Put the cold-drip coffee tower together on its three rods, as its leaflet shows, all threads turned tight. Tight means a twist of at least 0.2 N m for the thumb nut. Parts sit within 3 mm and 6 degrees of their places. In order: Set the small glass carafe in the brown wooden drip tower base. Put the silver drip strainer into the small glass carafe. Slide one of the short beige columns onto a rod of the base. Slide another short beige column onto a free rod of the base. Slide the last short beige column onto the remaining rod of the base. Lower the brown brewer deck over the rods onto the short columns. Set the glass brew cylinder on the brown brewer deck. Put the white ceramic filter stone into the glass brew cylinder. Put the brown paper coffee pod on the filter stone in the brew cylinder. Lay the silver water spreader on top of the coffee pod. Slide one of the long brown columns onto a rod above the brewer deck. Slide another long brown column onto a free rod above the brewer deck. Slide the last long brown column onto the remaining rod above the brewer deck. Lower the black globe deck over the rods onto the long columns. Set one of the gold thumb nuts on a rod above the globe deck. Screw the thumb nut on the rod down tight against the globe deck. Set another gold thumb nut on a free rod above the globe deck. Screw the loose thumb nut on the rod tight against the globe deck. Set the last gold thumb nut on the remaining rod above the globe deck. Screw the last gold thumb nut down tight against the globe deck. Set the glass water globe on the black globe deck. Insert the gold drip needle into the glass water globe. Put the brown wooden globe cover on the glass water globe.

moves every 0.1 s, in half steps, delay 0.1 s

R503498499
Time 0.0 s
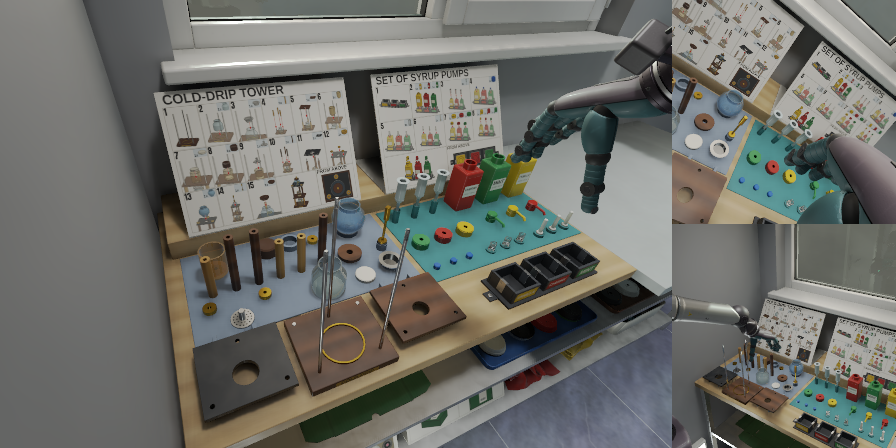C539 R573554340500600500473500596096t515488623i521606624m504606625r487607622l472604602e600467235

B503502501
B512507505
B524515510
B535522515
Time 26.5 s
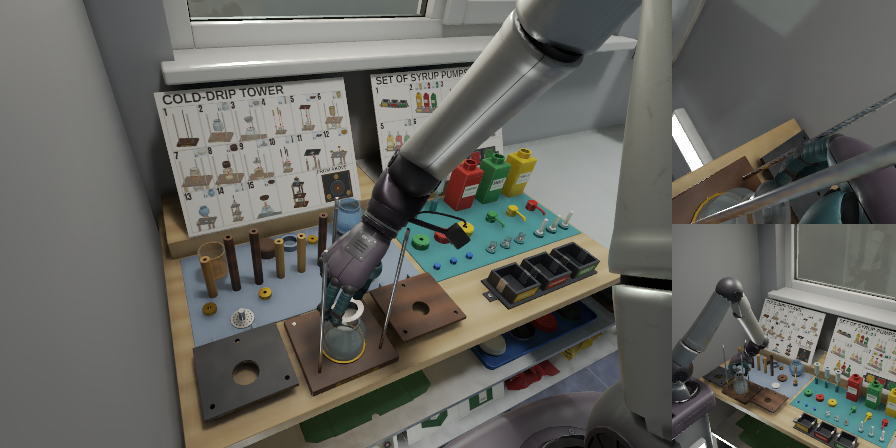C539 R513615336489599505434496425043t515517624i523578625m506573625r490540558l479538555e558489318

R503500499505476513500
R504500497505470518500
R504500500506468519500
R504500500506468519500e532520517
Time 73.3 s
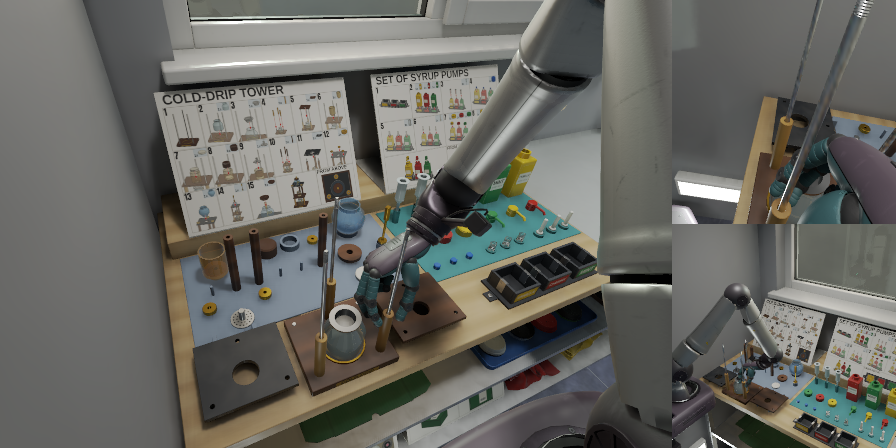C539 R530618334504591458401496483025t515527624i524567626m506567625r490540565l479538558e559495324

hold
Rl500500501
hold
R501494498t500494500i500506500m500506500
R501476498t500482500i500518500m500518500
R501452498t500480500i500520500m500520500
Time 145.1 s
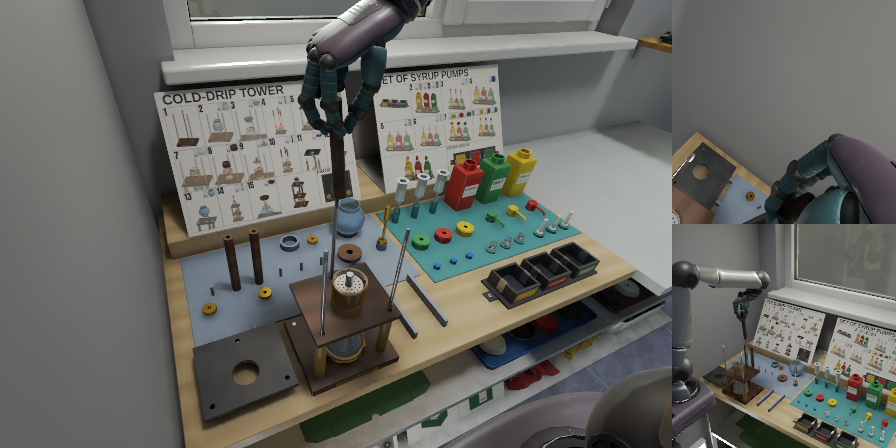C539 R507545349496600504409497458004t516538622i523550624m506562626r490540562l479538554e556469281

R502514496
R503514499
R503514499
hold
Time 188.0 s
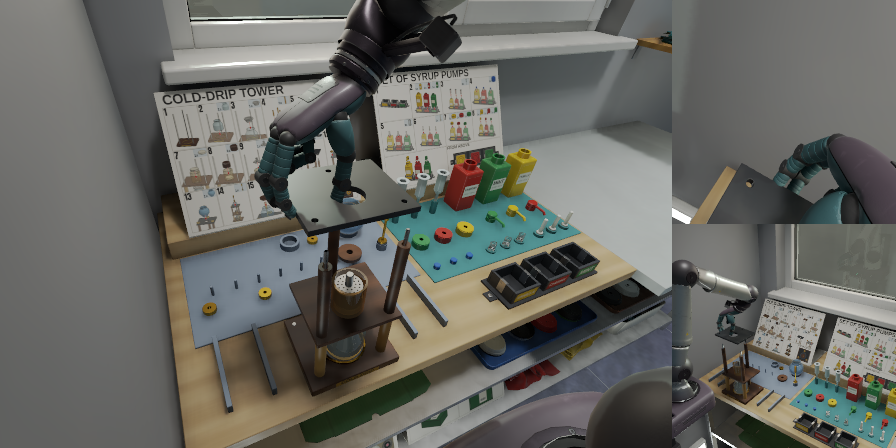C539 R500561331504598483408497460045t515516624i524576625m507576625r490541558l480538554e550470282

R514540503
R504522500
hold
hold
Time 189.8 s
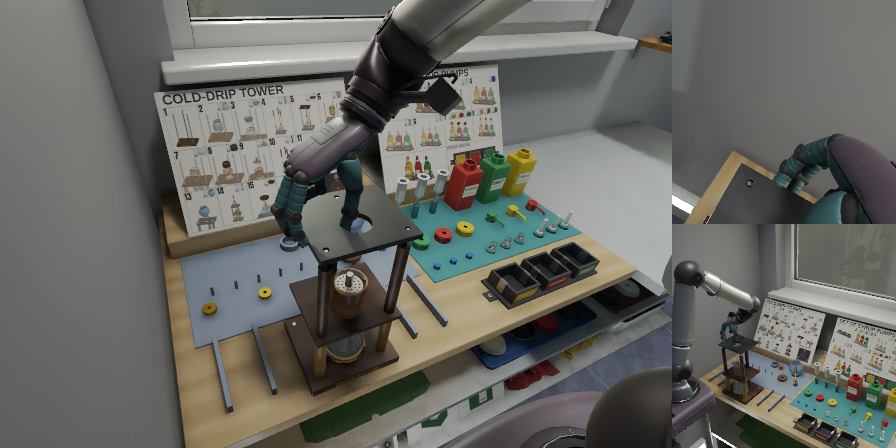C539 R502572332504599485408498460045t515516624i524576625m507576625r490541558l479538554e550471287

R503522499
R503518499
R504514497
hold
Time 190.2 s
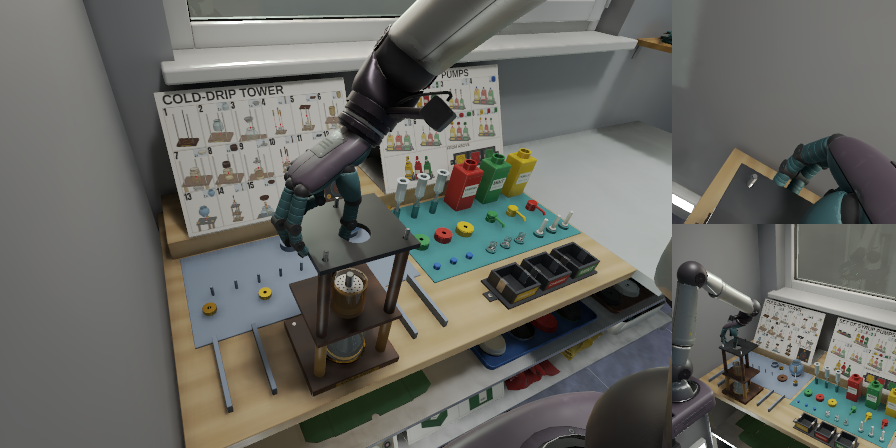C539 R502576332504599485408498460045t515516624i524576625m507576625r490541558l479538554e549472289

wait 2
Rt502526494i499487497m499488496l500499500
Rt501509499i500496499m500496499l500500501
Rt500499500i500501500m500501500l500501500
Rt500497500i500503500m500503500l500501500
Rt500495500i500505500m500505500
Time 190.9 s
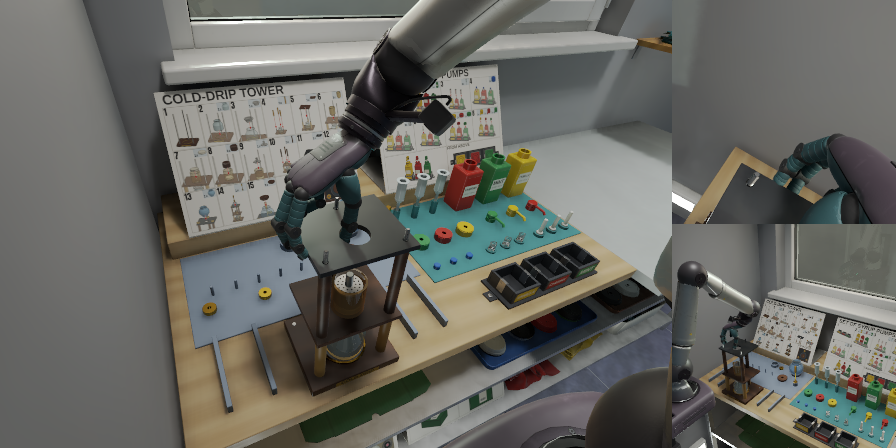C539 R502577332504599485408498460047t515515624i525577625m507577625r490541558l479538554e549472290

Rt500493500i499508500m500508500r500499503l500500502
Rt500496500i499504500m500504500r500499506l500500503
Rt500499500l501500503
Rt500501500m500499500r500500504l500501503
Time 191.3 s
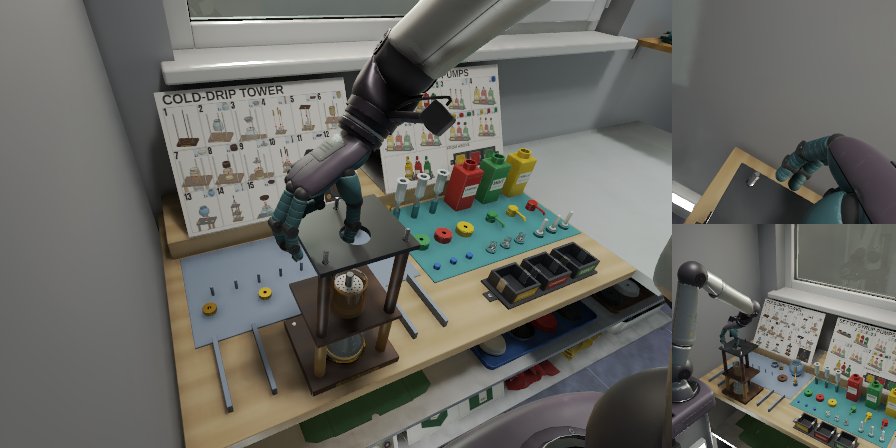C539 R502577332504599485408498460060t515509624i524584625m507584625r490540559l478538555e549472290

R503490499l501500502
R503480499t500501500r500500502l500500502
R503476499
R501478498
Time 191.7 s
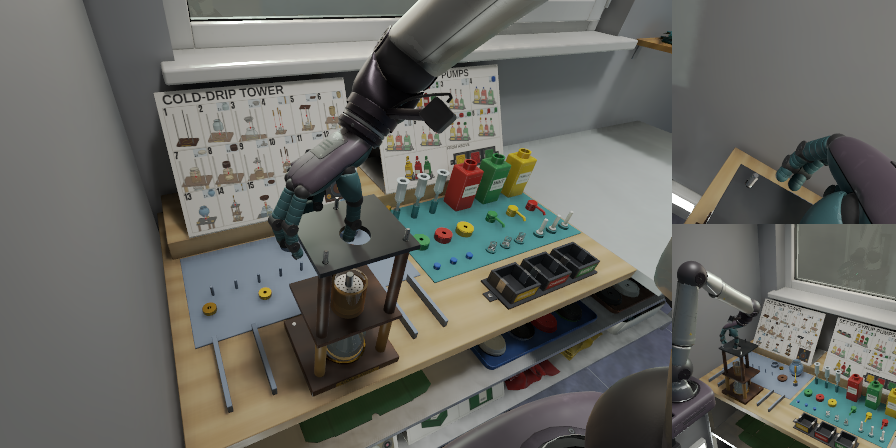C539 R502576332504599485408498460059t515510624i524584625m507584625r490540565l479539559e549472289

R501484498
hold
hold
hold
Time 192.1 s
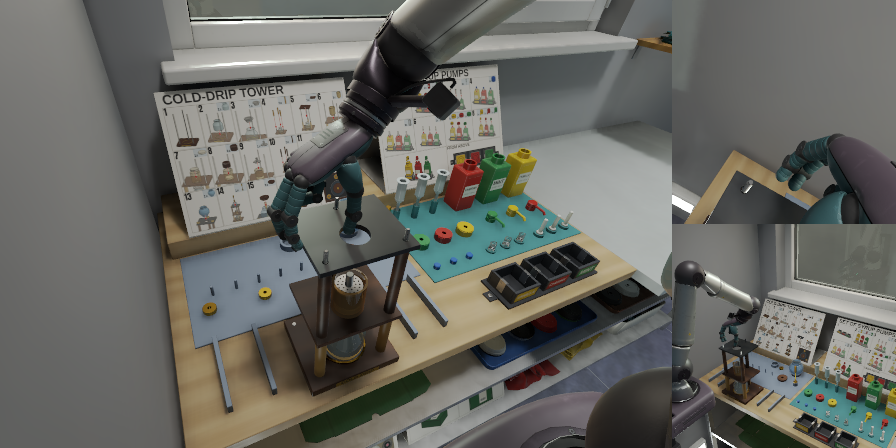C539 R502573332504599485408498460059t515510624i524584625m507584625r490540565l479539560e550471287

R494486508502498501500t500505500i500494500m500495500
R484472519504494502500
R464468542504490502500i500495500m500495500
R447472563505486503500t500499500i500500501m500499500
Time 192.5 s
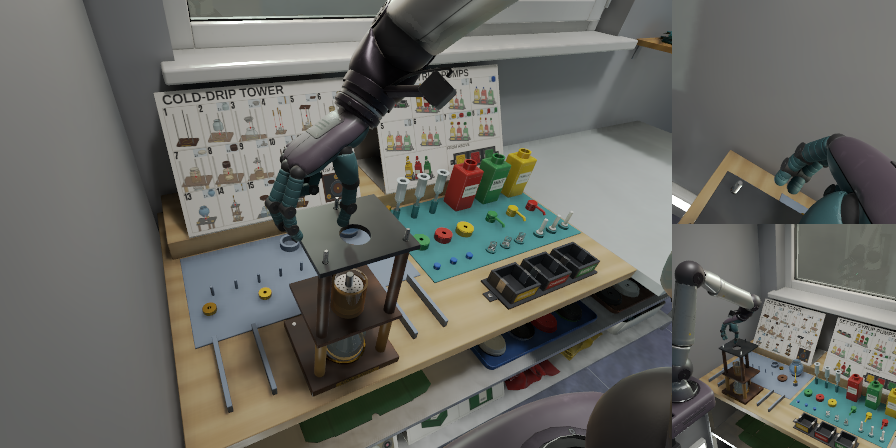C539 R500570334504599487409498458050t515514624i524579625m507579625r490540565l479539560e549471287

R431484582505486503500t500508499i500496500m500496499l500501499
R426496589507484503500t500503500i500498500m500498500l500501500e455544578
R425520586507484503500t501509499i500495499m499495499l500500499
R432544580507482503500t500499500i500501500m500500501l501500501
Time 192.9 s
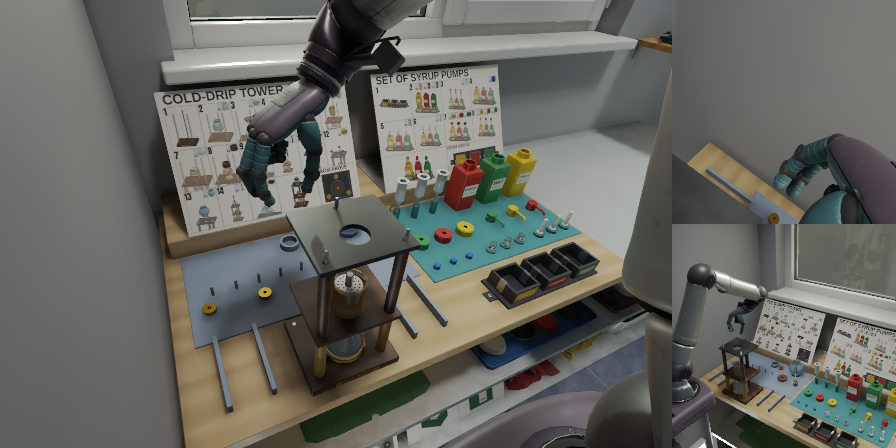C539 R488568349504599490413498450042t515518624i524576625m507576625r490540565l478539559e544477298

R444572566507482503500i500501500
R455592552506482505500
R469608536506484505500m500501500
R479616525507484503500
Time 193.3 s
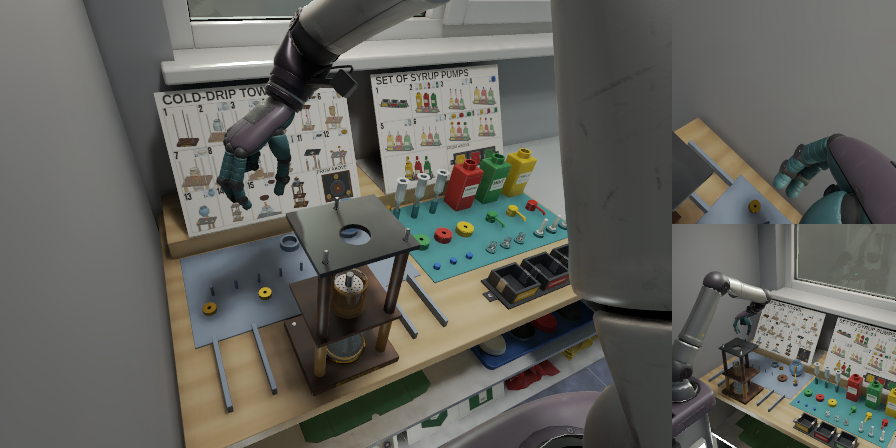C539 R478581361503600494420499441043t515518624i524576625m507576626r490540566l479539560e536488313

R489620514507484503500
R494622508509482504500e473562547
R498622504507486503500e475564543
R499620502505488503500e475566541
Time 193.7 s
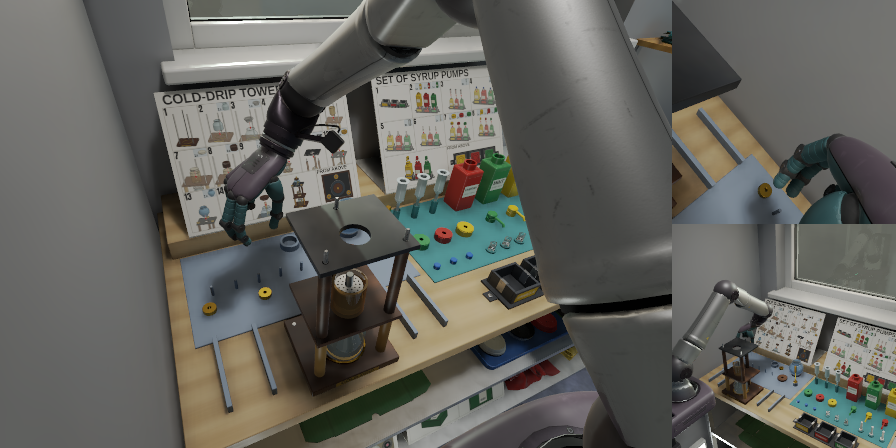C539 R475602364501600498426500433044t515518624i524576625m506576625r490540566l479539560e532500324

R501616498e483568540
R503608499e485564535
R503592499
R503574499
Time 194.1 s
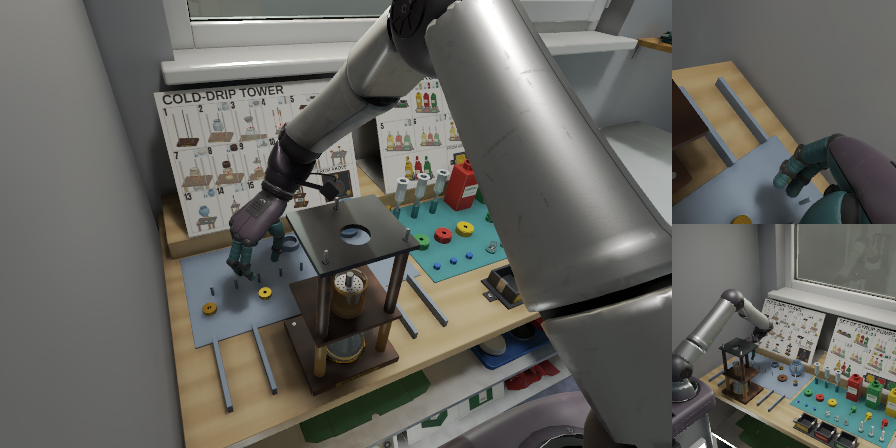C539 R475623364500600500429500430044t515518624i524576625m506576625r490540566l479539560e528511331

R502554496
R504538497
R503520499
hold
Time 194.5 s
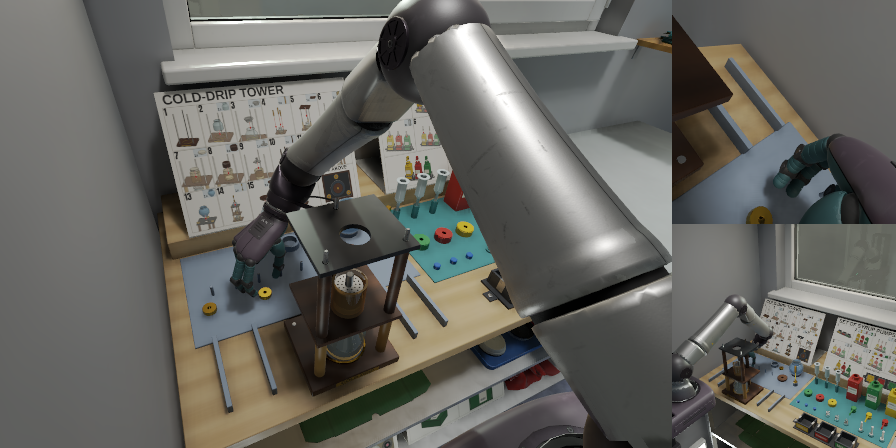C539 R475633364500600500429500430044t515518624i524576625m506576625r490540566l479539560e527519334

hold
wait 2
R501514498t500505500i500495500m500495500
R501530498
R501538498m500495500
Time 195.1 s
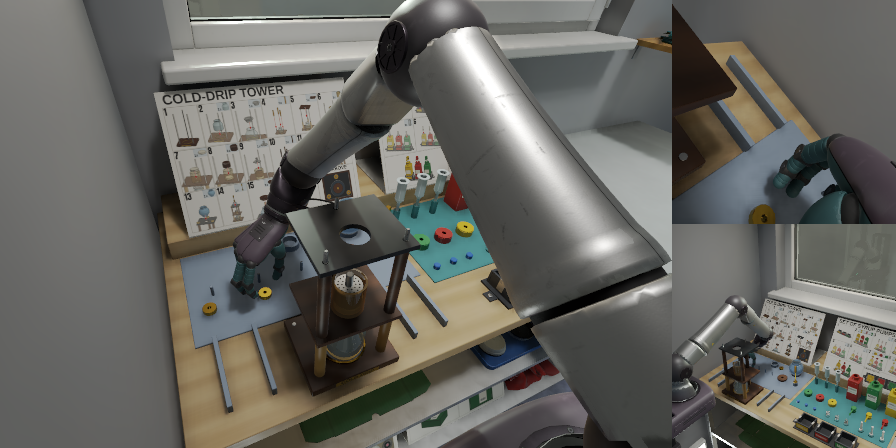C539 R475634364500600500429500430042t515519624i524575625m506575625r490540566l479539560e527520335

R503532499t500503500i500496500m500495500
R503518499t500503500i500496500m500495500
R503508499t500503500i500496500m500495500
Rt500503500i500496500m500495500
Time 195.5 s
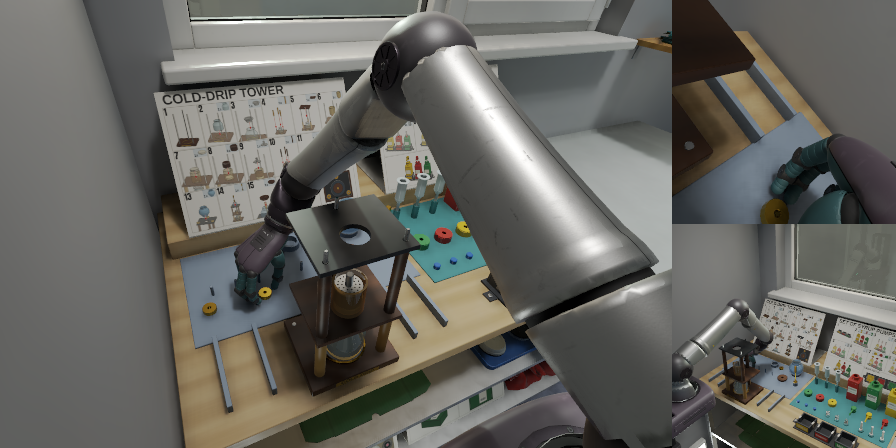C539 R475640364500600500429500430030t515524624i524569625m506568625r490540566l479539560e526524336

Rt500504500i500496500m500495500
Ri500496500m500495500
Rt500504500i500496500m500494500
Rt500499500i500496500m500500499
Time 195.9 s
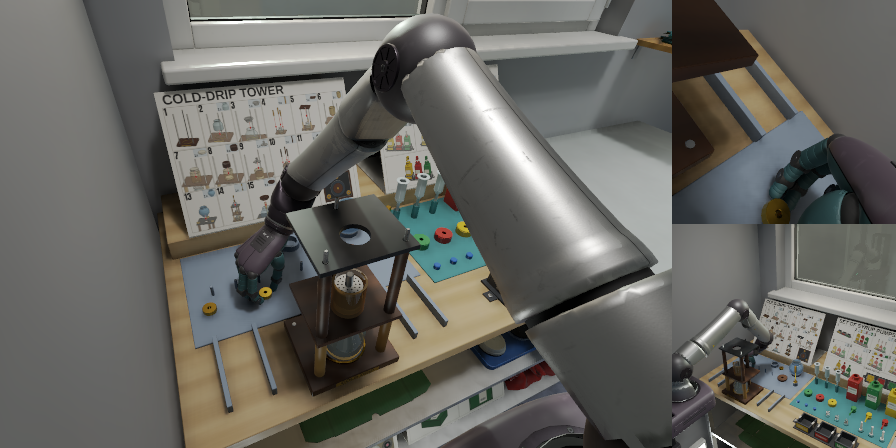C539 R475640364500600500429500430021t515527624i524564625m506563626r490540566l479539560e526524336

Ri500495500
Rt500502500i500499500m500498499
R503496499t501510498i499498499m500494499l500500499
R503476499t501515496i499497498m499492498r500500497l500500497
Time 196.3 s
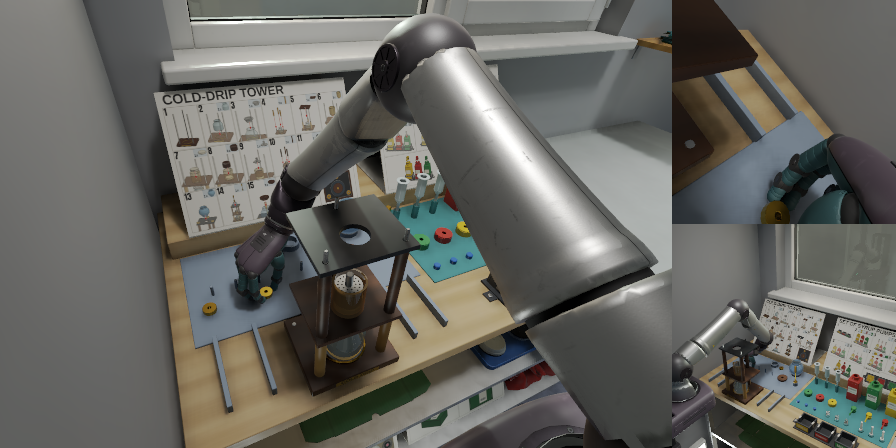C539 R475640364500600500429500430021t515525625i524561626m507562625r490540566l479539560e526524336

R501452498t501512497m499494498
R501416498t500513497i499495498m499493497r500500497l501500497
R501392498t500514496i499493498m500491496r500500497l501500498e509430469
R504374497l500500498e510422461
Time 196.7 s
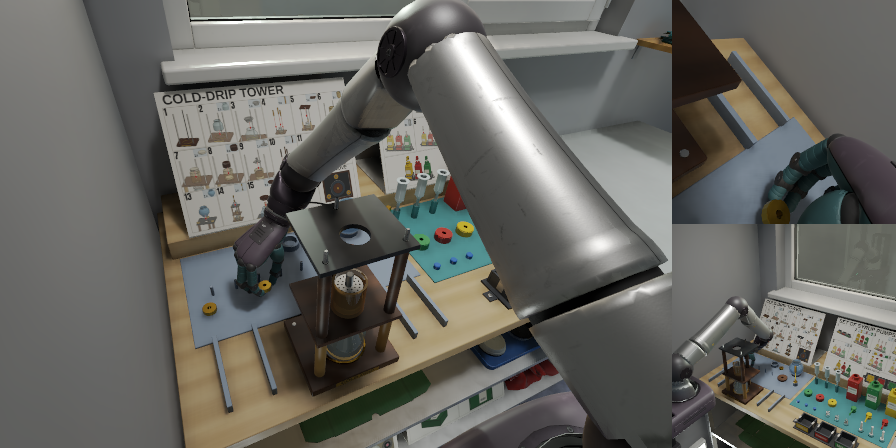C539 R475635364500600500429500430018t516528624i524561625m506561626r491540563l479539557e527519335

R506368496t501515496r500500497l500500498e515422456
R514366494r500500497l500500498e520422454
R522366491500498500500t501517495i499493498m499490496l500501498e525424452
R533370487500492500500t501519494i499492497m499489495r499501498l500501498e528430451
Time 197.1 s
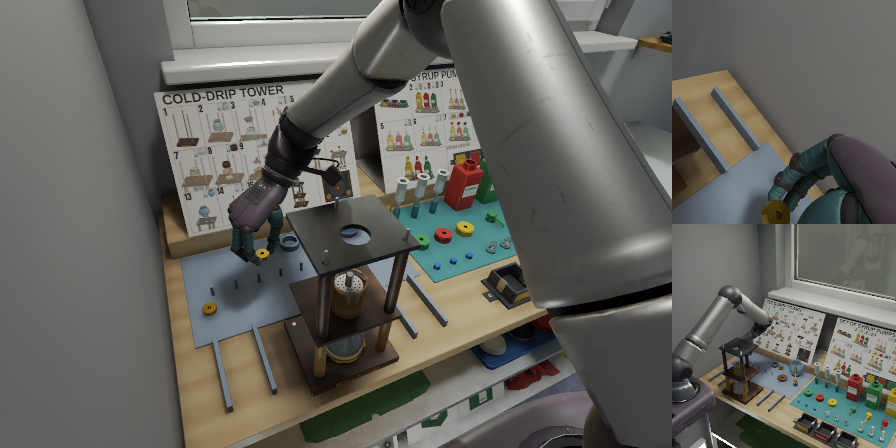C539 R476611364500600500429500430018t516528624i524561625m506561625r491540559l479540554e530505327

R540372482500484500500t501520494l500501498e529438454
R548376479500478500500e531444455
R553376477498474499500r500501499l500501499e531448455
R559380475498474499500e531452455
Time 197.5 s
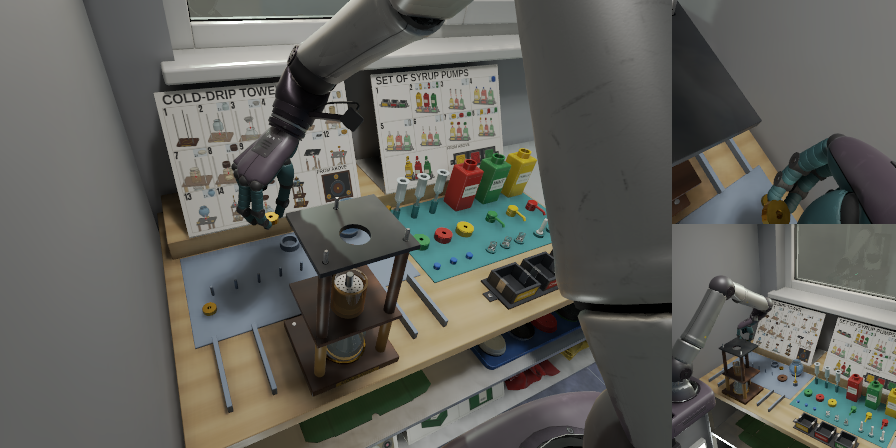C539 R482588361500600501435501424017t516529624i524560625m505561625r490540557l478541552e535492318

R562382472498474499500e532454453
R568386471498474499500r500502499e532458451
R573394469498474499500
R578424467498476499500
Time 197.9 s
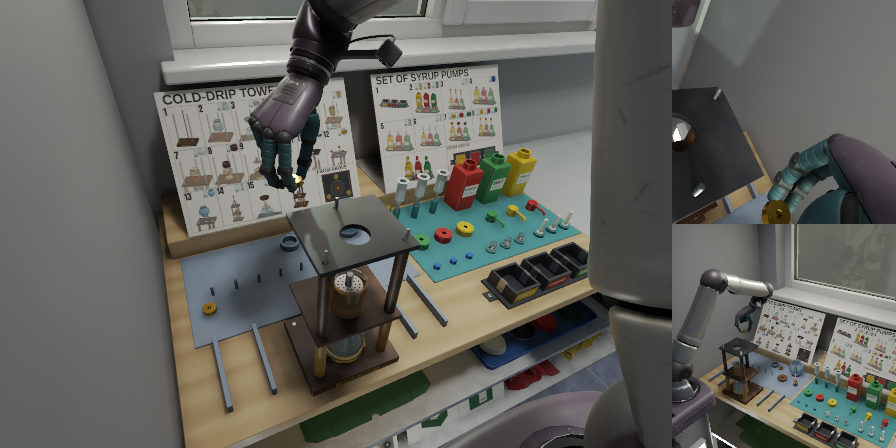C539 R493567356500600501447500415017t516529624i524560625m505561625r490542556l478542551e541483309

R578462467500482500500
R558512472500488500500
R535544483
R514554494
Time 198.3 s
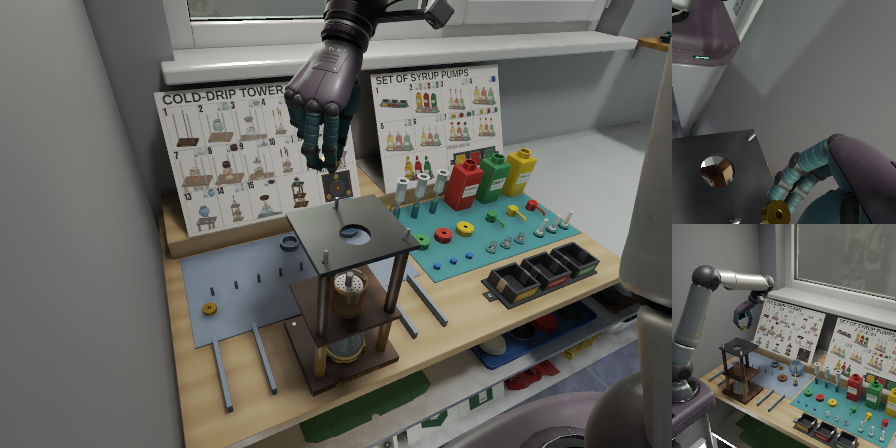C539 R505558351500600501458500409017t516529624i524560625m505561625r490543556l478542551e547478301

R505544498
R501524498
R502510496
hold
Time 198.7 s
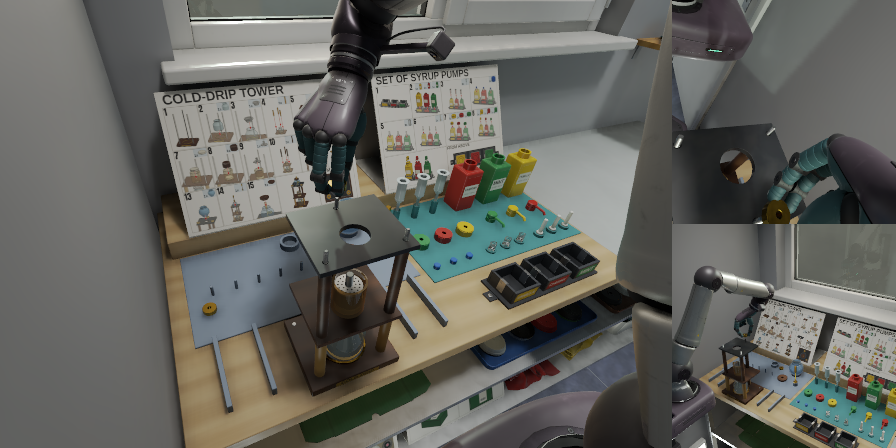C539 R507566350500600500459500409017t516529624i524560625m505561625r490543556l478542551e547479303

hold
hold
R503504499
R503510499
R504514500t500519494m500488495
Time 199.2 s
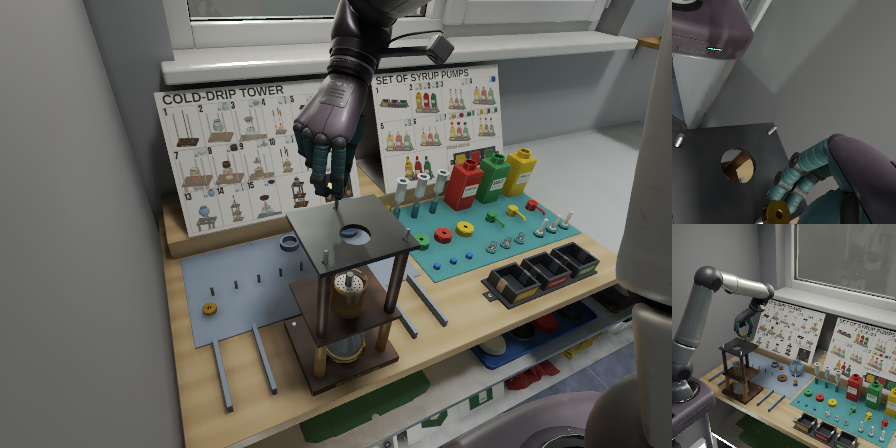C539 R507567350500600500459500409017t516529624i524560625m505561625r490543556l478542551e547479303

R503516499
R503518499
R502520496
R503518499
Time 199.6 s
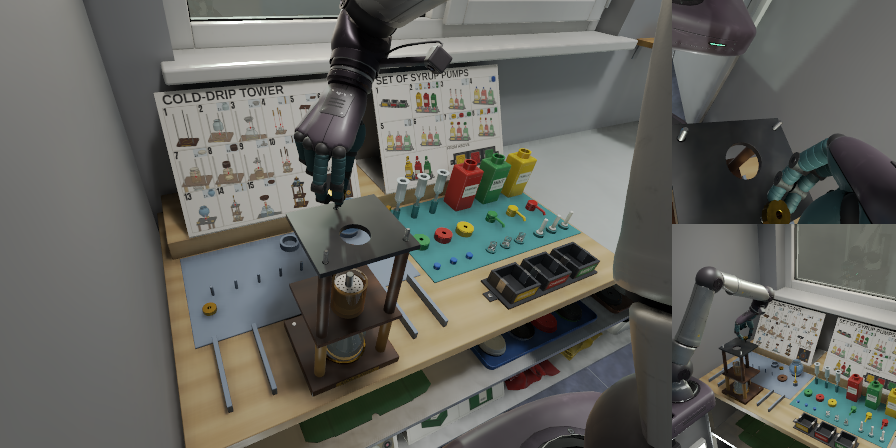C539 R507570350500600500459500409017t515529624i524560625m506561625r490543556l478542551e546480305

R503514499
Rt500516495i498494498m500489495
Rt500513497i498495499m500491496
Rt500515496m500490496
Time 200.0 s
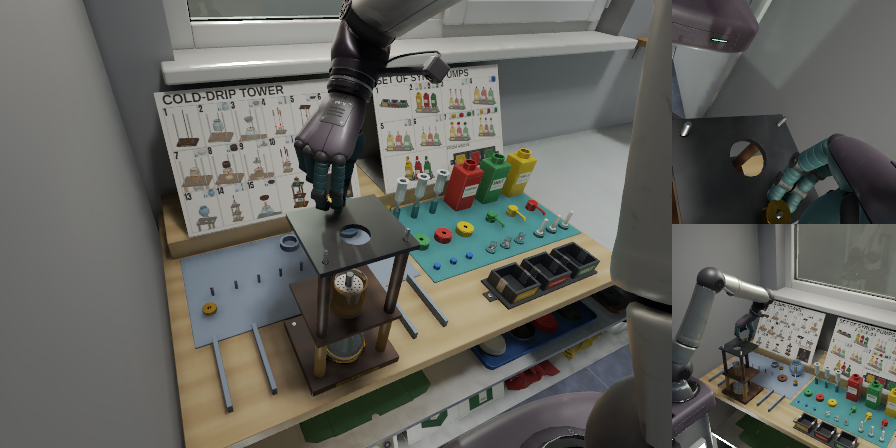C539 R507573350500600500459500409017t515529624i524560625m506561625r490543556l478542551e546480306

Rt501517495i499493498m500489495
Rt501520494i499492497m500488494
Rt501515496i499494498m500491496
R503500499t500505499i499498500m499497499
Rt500499500i500501500m499501500
Rt500497500i500503500m500503500
Rt500495500i500505500m500505500
Rt500490500i500512500m500512500r500500503l500499501
Rt500494500m500510500r500499504l501498505
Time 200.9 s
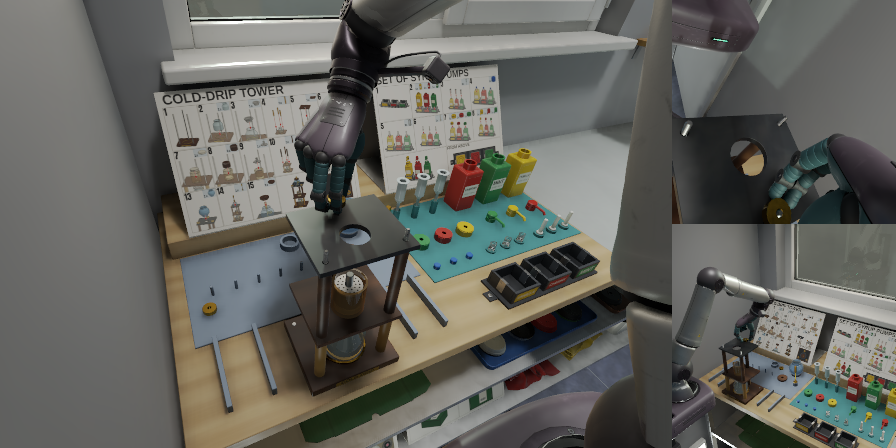C539 R507573350500600500459500409027t515524624i524565625m506566625r490543556l478542551e546480306

Rt500498500i500506500m500505500r500498507l500499504
Ri500501500r500499504l500499503
Rr500501503l500500502
Rr500500502
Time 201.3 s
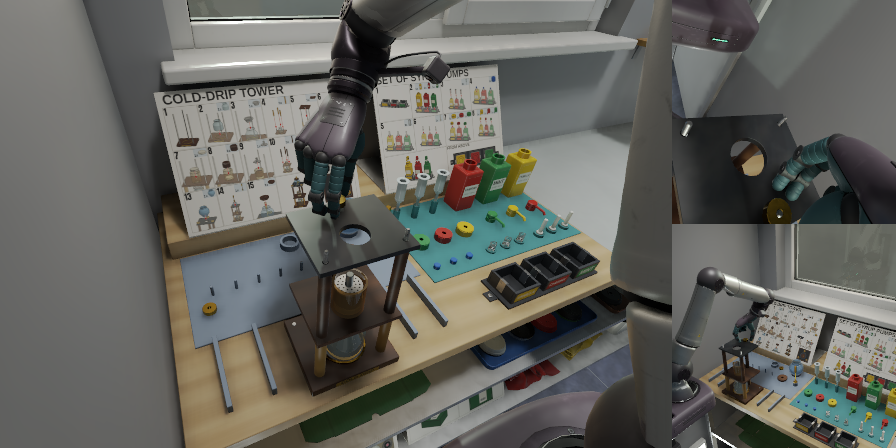C539 R507573350500600500459500409039t515520624i524574625m506574625r490541562l478540555e546480306

Rl500500502
Rr500500502
Rr500500502l500500502
Rr500499501
Rr500499501l501500501
Rl501499498
hold
Rl500499497
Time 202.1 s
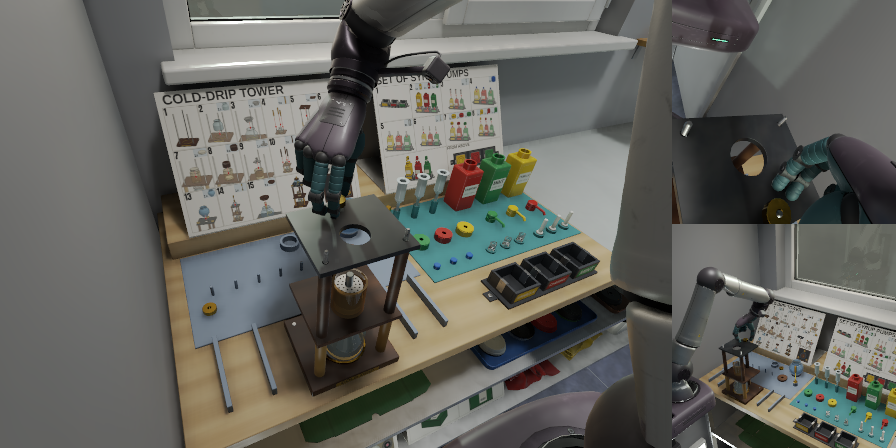C539 R507573350500600500459500409038t515520624i524573625m506573625r490540566l479539559e546480306

Rl500499497
hold
hold
hold
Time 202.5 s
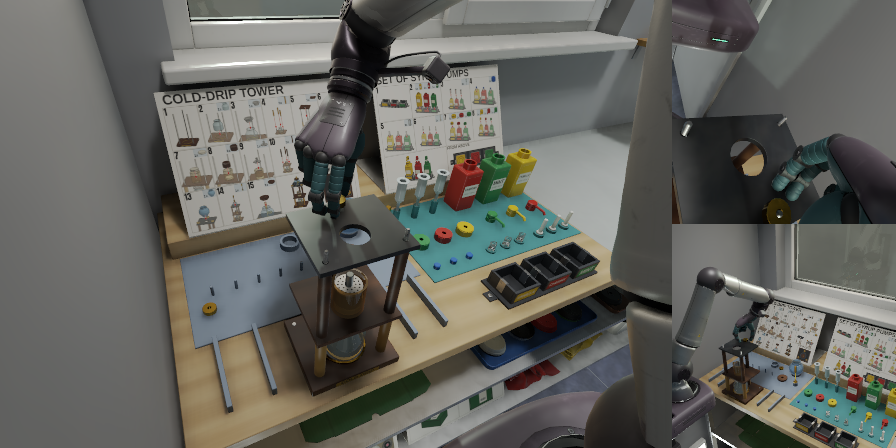C539 R507573350500600500459500409038t515520624i524573625m506573625r490540566l479538555e546480306

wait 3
R497498488
R493496477
R501496471
R512498470
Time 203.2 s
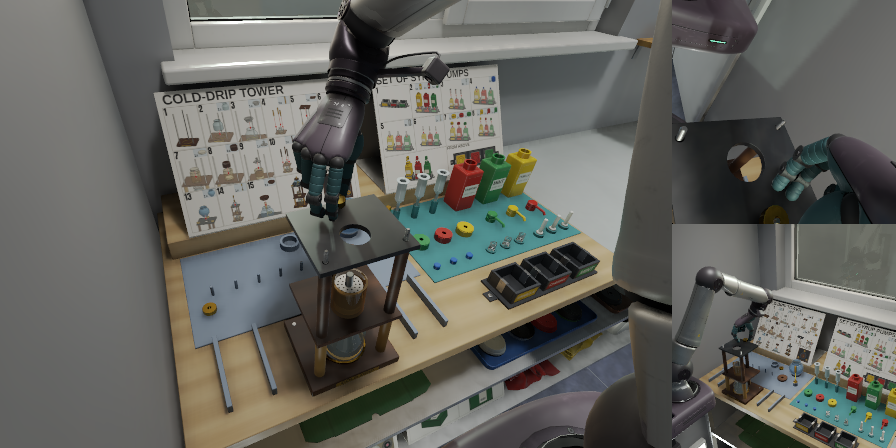C539 R506572348500600500459500409039t514519625i524573625m506573625r490540566l479538555e546480305

R514500467
R505500462
R488500461
R472498466
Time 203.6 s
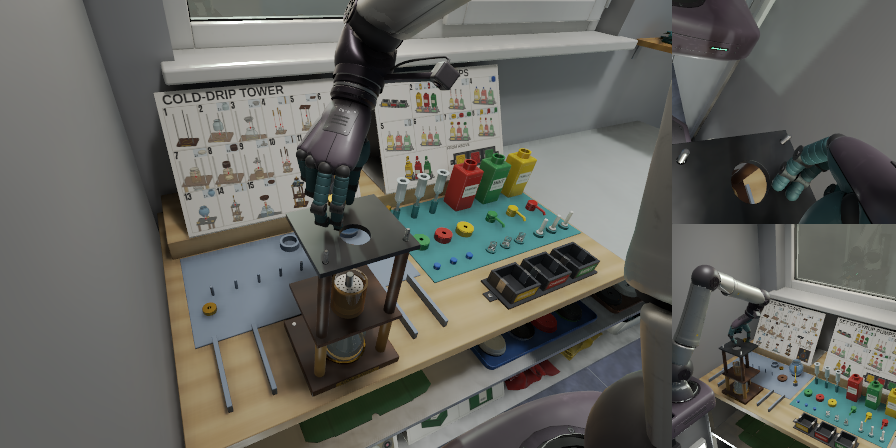C539 R508572343500600501459501409045t516514625i524573625m506573625r490540566l479538555e547477301

R461500484
R458498504
R468500525
R483500536
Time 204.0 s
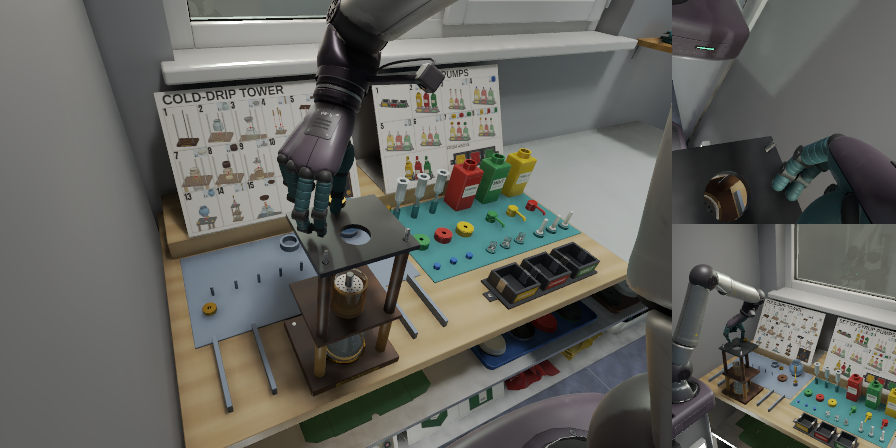C539 R502572341500600500458500409035t519524624i524573625m506573625r490540566l479538555e546477300

R503502539
R518502536
R533500523
R540500508t502495501e504498497
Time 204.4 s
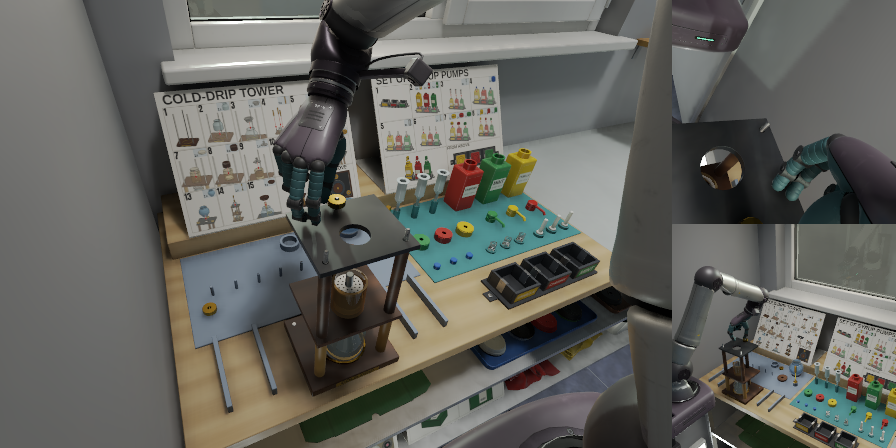C539 R501572347500600500459500409033t512525624i524573625m506573625r490540566l479538555e545480304

R539500492
R536500480
R522500468
R509500462
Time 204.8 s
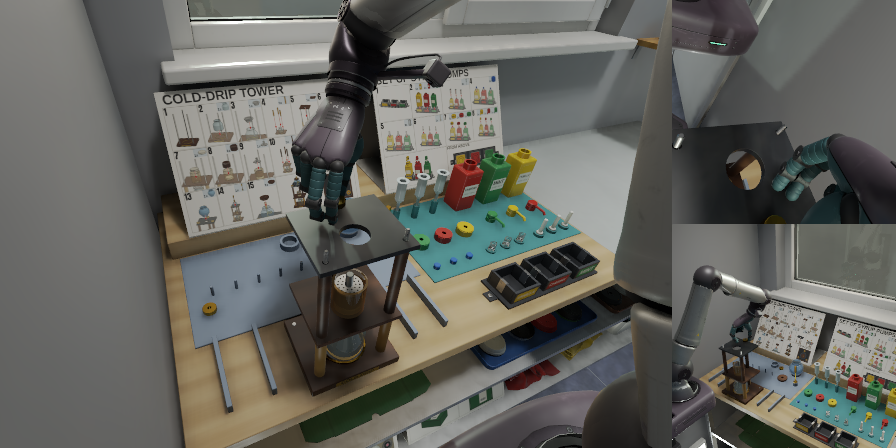C539 R507573346500600501459501409044t510514625i524573625m506573625r490540566l479538555e546479303

R490500462
R474498467
R461500484
R458500504
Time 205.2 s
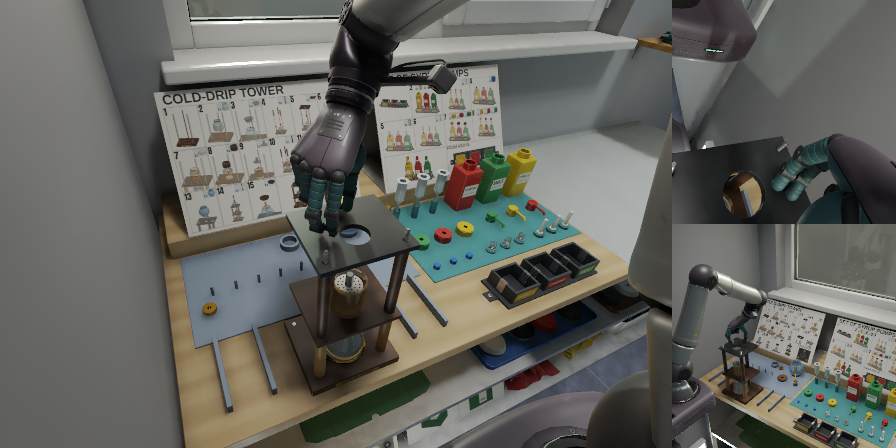C539 R506573340500600500458500409042t521517625i524573625m506573625r490540566l479538555e547477299

R466500524
R483500536
R503500539
R520502536
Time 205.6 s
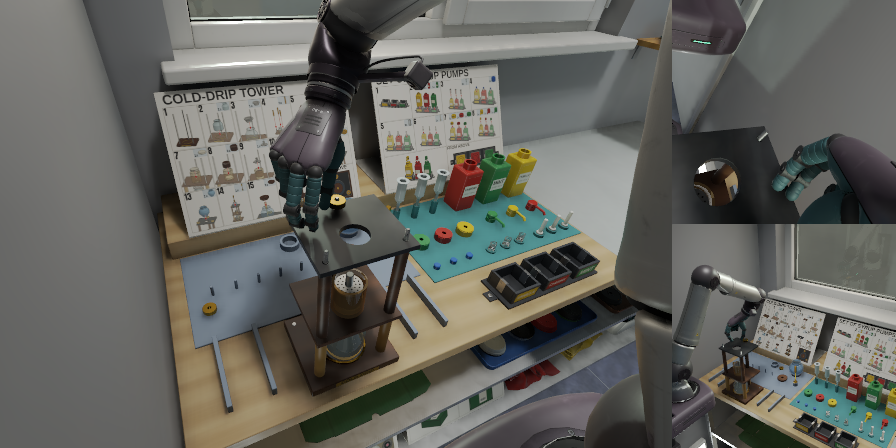C539 R500572343500600500459500409033t517525624i524573625m506573625r490540566l479538555e544479302

R533502523
R540500508
R539500492
R536500480
